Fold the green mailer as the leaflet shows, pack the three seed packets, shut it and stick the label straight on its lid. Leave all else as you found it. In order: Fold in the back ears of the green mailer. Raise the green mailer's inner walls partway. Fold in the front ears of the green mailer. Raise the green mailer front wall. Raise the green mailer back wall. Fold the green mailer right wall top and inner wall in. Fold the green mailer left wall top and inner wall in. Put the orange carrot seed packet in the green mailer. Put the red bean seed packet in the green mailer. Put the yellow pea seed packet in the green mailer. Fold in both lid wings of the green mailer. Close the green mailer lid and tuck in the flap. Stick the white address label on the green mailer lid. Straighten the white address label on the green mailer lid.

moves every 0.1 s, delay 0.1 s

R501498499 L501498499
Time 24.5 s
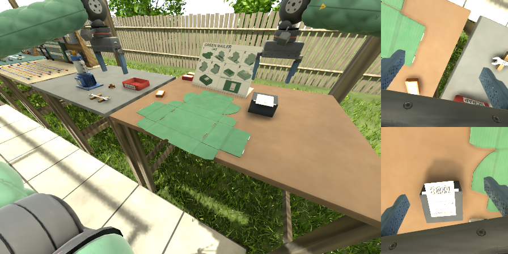C539 R576547379500600500406500534110e658510284 L413546405500600500406500535110e328527318 E520538

L501497499
R501495498e497499505 L500495498e503494503
R500492498e498495505 L500492498e502491503
R500487498e498491505 L500488498e502486503
R501485498e497489505 L501485498e503483504
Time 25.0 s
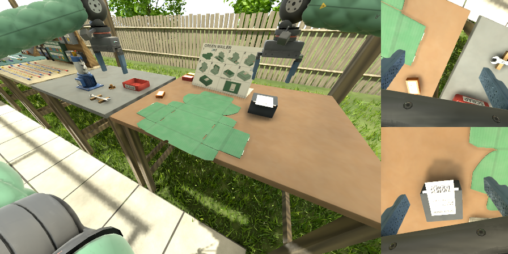C539 R576547379500600500406500534110e658510284 L413546405500600500406500535110e328528318 E520538

R501483499e497486505 L501481498e503480504
R501479499e497482505 L501477499e503476504
R500475499e497480506 L501475499e503474504
R501473498e497480505 L500473498e503474504
R501472498e496479505 L500471498e504473504
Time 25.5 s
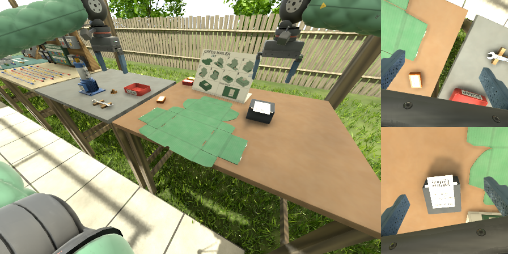C539 R576547379500600500406500534110e658511284 L413546405500600500406500535110e328528318 E520538

R501475498e497481505 L501474499e504475504
R500477499e497482506 L501477499e503476504
R500478499e497481506 L501477499e503475504
R500476499e497479506 L501475498e503474503
R501477498e497480505 L501476498e503475503
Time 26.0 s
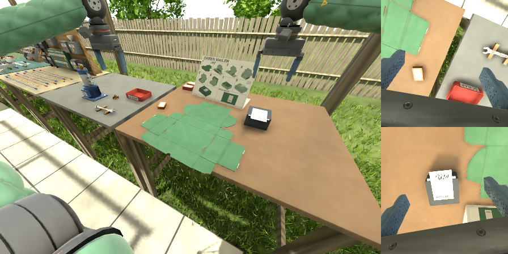C539 R576545379500600500406500534110e658510284 L413544405500600500406500535110e329528318 E520538

R501478498e497482505 L500477498e503476504
R501478498e497482506 L500478498e503476504
R501478499e497482506 L501478498e503476504
R500477499e497481506 L501477499e503474504
R500476498e497480506 L501476498e503474504
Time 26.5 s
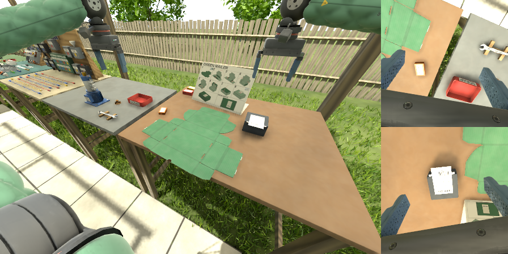C539 R576545379500600500406500535110e658510284 L413544405500600500406500535110e328528317 E520538

R501475498e497479506 L501474498e503473504
R501475498e497479505 L501475498e503473504
R501475498e497479506 L500475498e504473504
R501477498e497480506 L500477498e503474504
R501476499e497479506 L501474499e504473504
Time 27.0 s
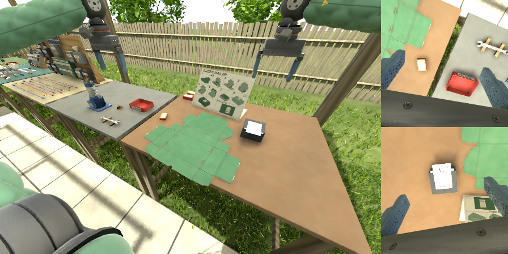C539 R576545378500600500406500534110e658510283 L413544404500600500406500535110e328528317 E520538

R500477499e497480506 L501475499e504473504
R500477498e497481506 L501477498e503475504
R501475498e497480506 L501475498e503474504
R501474498e497479506 L501474498e504473504
R501475498e496479506 L501475498e504472504
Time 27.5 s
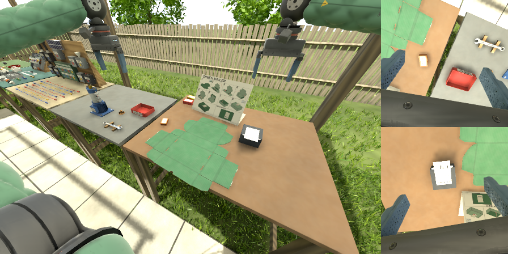C539 R576545378500600500406500534110e658510283 L413544404500600500406500535110e328528317 E520538

R500478498e496481506 L500478498e503475504
R501478499e496481506 L500476498e504475504
R501480499e497483507 L501479498e504476504
R501478498e497482506 L501478498e504475505
R501478498e497482506 L501477498e504475505
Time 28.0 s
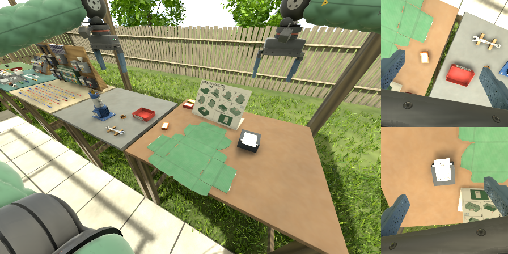C539 R576546378500600500406500534110e658510283 L413544404500600500406500535110e328528317 E520538

R501476498e496481506 L501475498e504474505
R500478498e496482507 L501477498e504475504
R500479498e496483507 L501479498e504476504
R501479498e496483507 L500479498e504476505
R501478498e497482506 L500478498e504476505
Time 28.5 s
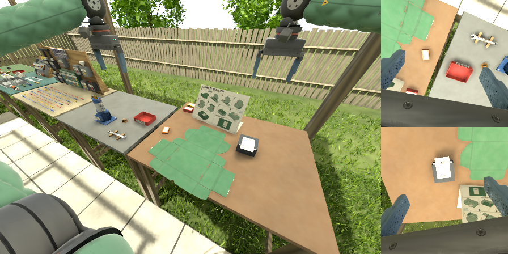C539 R576545378500600500406500534110e658510283 L413544404500600500406500535110e328527317 E520538

R501478498e497482507 L501478498e504475505
R501476498e496480507 L501475498e504473505
R501477498e496480507 L501476498e504473505
R501477498e496480507 L501476498e504473504
R501478498e496481507 L501478498e504474504
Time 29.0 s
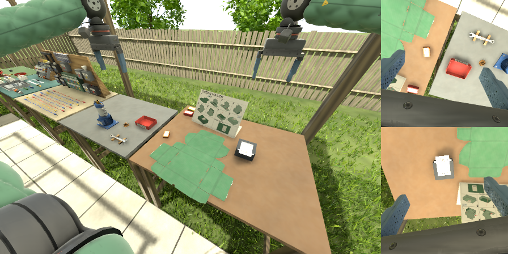C539 R576546378500600500406500534110e658510283 L413544404500600500406500535110e328528317 E520538

R501481498e497483507 L501480498e504476504
R500483498e497484507 L501483498e503477504
R500487498e497488507 L501487498e503481504
R501492498e496494507 L501491498e504487505
R501495498 L501494498
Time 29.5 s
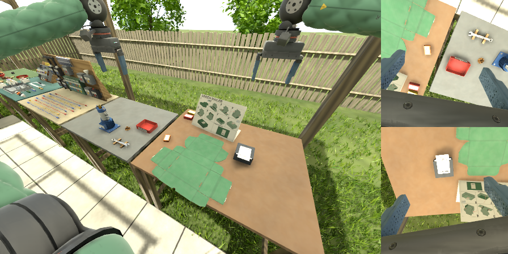C539 R576547378500600500406500535110e659510283 L413546404500600500406500535110e328528317 E520538

hold
hold
hold
hold
R501498498 B499503499
B499509497
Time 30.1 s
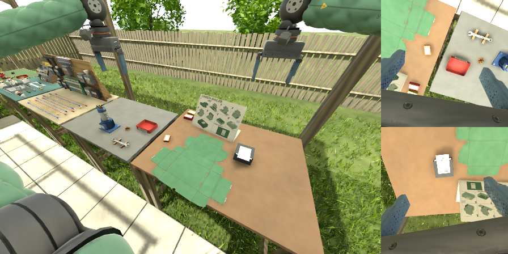C539 R576547378500600500406500534110e658509283 L413546404500600500406500535110e328527317 E520538

B498516494
B497522492
B496527490
B495533488
B495538487
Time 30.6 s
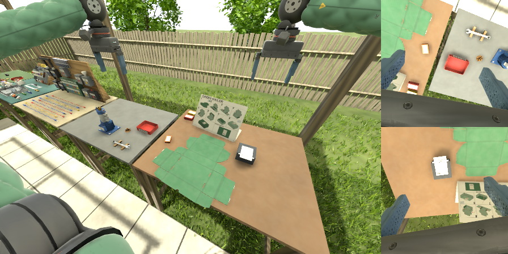C539 R575547378500600500406500534110e659509284 L412546404500600500406500535110e328528315 E520538

B494541485
B494546484
B493549482
B493551482
B493553481
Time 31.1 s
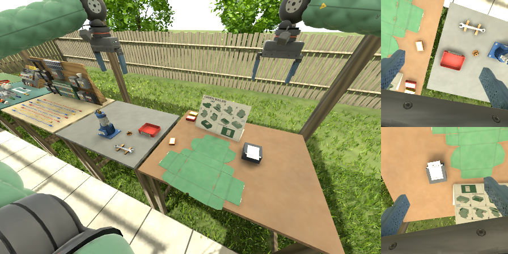C539 R576547378500600500406500534110e660509284 L412546404500600500406500535110e329528315 E520538

B493553482
B493553481
L501498498 B493551482
B493550482
B493548483
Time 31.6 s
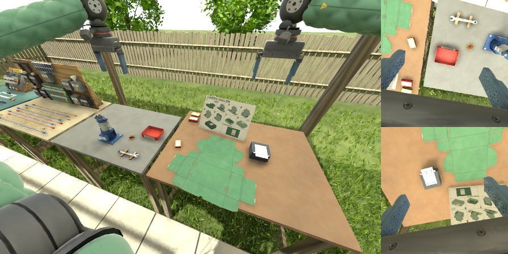C539 R576547378500600500406500534110e661509283 L413546404500600500406500535110e331527315 E520538

B494544484
B495541485
B495537487
B495532489
B496525491
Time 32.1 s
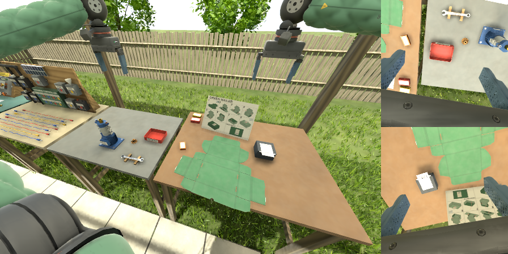C539 R576547378500600500406500535110e661510283 L413546404500600500406500535110e330527316 E520538

B498520492
B498513495
B499507497
hold
hold
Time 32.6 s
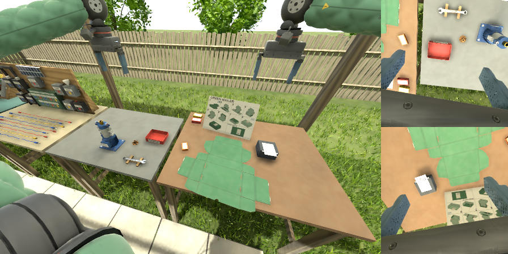C539 R577547378500600500406500535110e660510282 L414546404500600500406500535110e329527317 E520538

hold
hold
hold
E490506
R501499498 E466520
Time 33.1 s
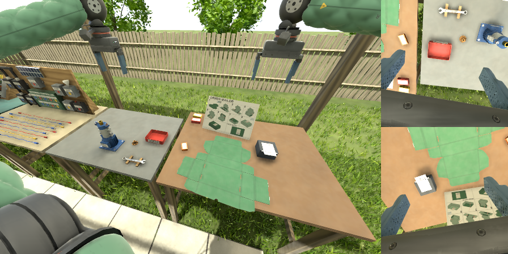C539 R576547378500600500406500534110e658509283 L412546404500600500406500535110e328528316 E520538

E439537
E423547
E430542
hold
hold
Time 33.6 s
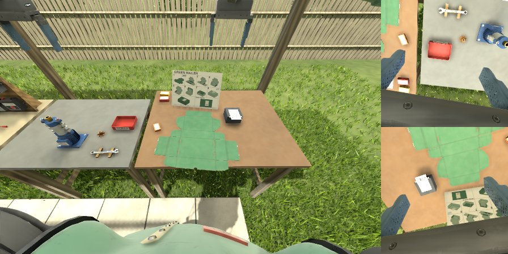C549 R528543396500600500400500505110e635506329 L364542373500600500400500505110e309523264 E503548

hold
hold
hold
hold
hold
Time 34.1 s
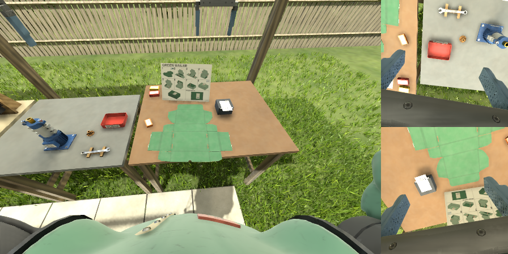C551 R520543398500600500400500500110e630505336 L357541366500600500400500500110e308523255 E500550

hold
R500499497500501501500
R496499496499503503500
R491499494498505505500e495501504
R487499492497507508500e495499503
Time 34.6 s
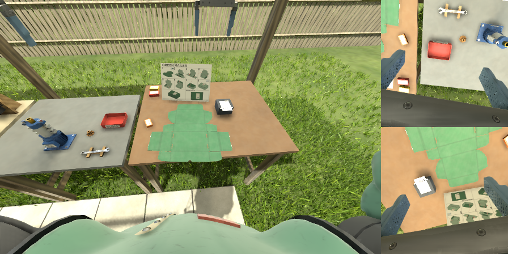C551 R519543397498600499400498503110e630506336 L357541366500600500400500500110e308523255 E500550

R483498490496509510500e496499502
R480498488495512512500e497501502
R475496487493515514500e497500502
R471494485491518517500e498500502
R468490484488520518500e499500501
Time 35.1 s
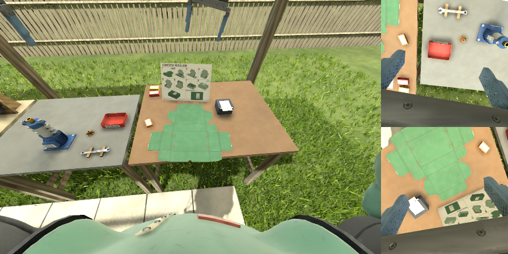C551 R507542392477597492405479525110e631504335 L357541366500600500400500500110e308523255 E500550

R466486483485523519500e498500501
R464482483482526520500e498498500
R464478485479527521500e499499500
R465473487475529521500e500500500
R467469491472530521500e501501500
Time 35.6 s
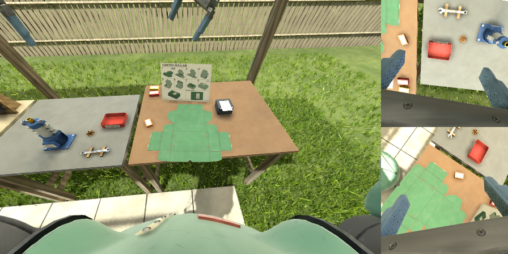C551 R489534385440579484437467570110e633501333 L357541366500600500400500500110e308523255 E500550

R470465495469531521500e501500500
R473462500465533522500e501499499
R478462506462532521500e501500499
R483462512459532521500
R489464518458531521500e500500500
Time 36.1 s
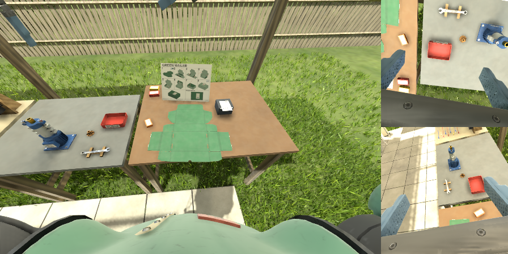C551 R474517386410542490494509599110e635499330 L357541366500600500400500500110e308523255 E500550

R495467523457530521500
R501471528457529521500
R507477531457528520500
R513483532458527520500
R517489532459526521500
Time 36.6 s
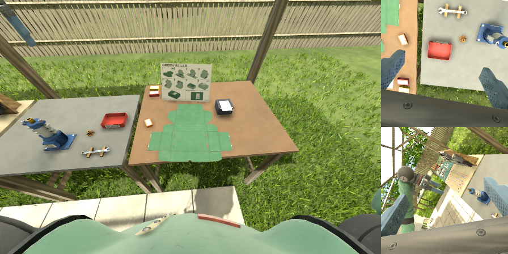C551 R473503400403511522522578558110e638497326 L357541366500600500400500500110e308523255 E500550

R521496532460525520500
R524501531462524520500
R525505527466523518500
R526510524468522518500e498499501
R526511520472520516500e497496500
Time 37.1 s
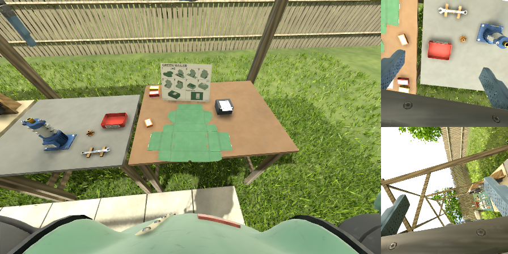C551 R484503416418506557499599489110e640496324 L357541366500600500400500500110e308523255 E500550

R526512516474519515500
R524513512478517512500
R521513509482515510500e496499503
R518511507485512509500e495498503
R515509505488510507500e495498503
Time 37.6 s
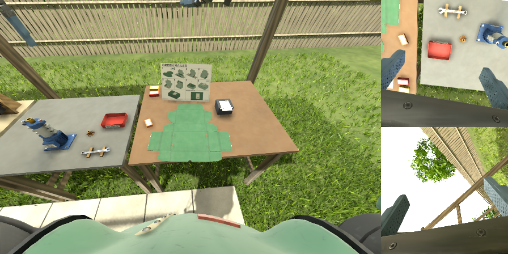C551 R495510424436516575468584455110e642495321 L357541366500600500400500500110e308523255 E500550

R511506502492507505500e495500504
R507503500495505503500
hold
hold
hold
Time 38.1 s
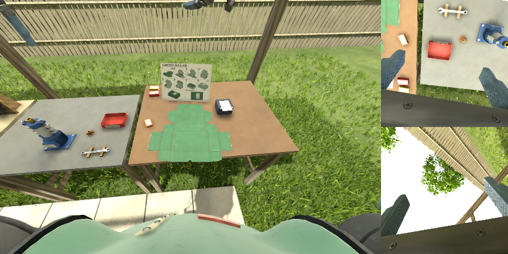C551 R499513425442520579458576450110e642494321 L357541366500600500400500500110e308523255 E500550

hold
R502498498
R503497497
hold
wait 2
R508521496494505501496 L515516503500500500496
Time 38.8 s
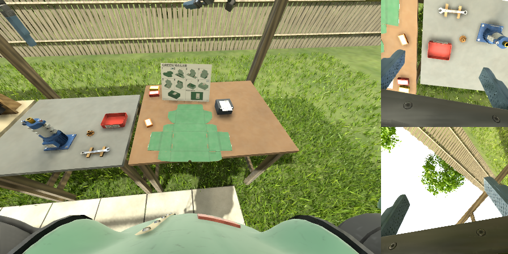C551 R499513425442520579458576450110e642494320 L357541366500600500400500500110e308523255 E500550

R514544494488509502491e499512509 L528535508500500499491
R519557493484512503500e499515510 L536546511
R520556494484512503495e498514510 L535544512500500499496
R518555492485512502500e497514511 L534543511
R517555491485512502496e496514512 L534544510501500499496
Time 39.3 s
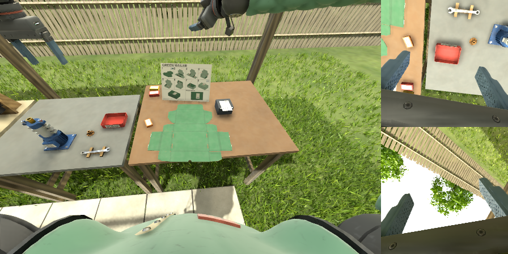C551 R506536423455536582446562443097e644499322 L371560372501600499400501500097e309522261 E500550

R516554491485512502500e495514513 L533543509501500499500
R517555491484512502496e495515513 L534543509500500499496
R517555491485512502500e495516513 L534542510500500499500
R518555491485512502495e495517513 L535544511501500499495
R518556491484512502500e493518514 L535545511501500499500
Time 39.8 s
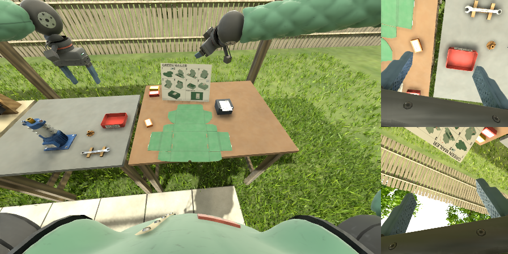C551 R514565419470556577432544442084e644506326 L388584378502600499400502500084e313518272 E500550

R518555491484512502496e494518513 L534544511500500498496
R517555490485512503500e494520513 L533543511e520495542
R516554490485512503496e494520513 L533542511501500499496e521496543
R517554489484512502500e494521514 L534542510e523499545
R517554489484512502495e494523514 L534543510501500499495e525504546
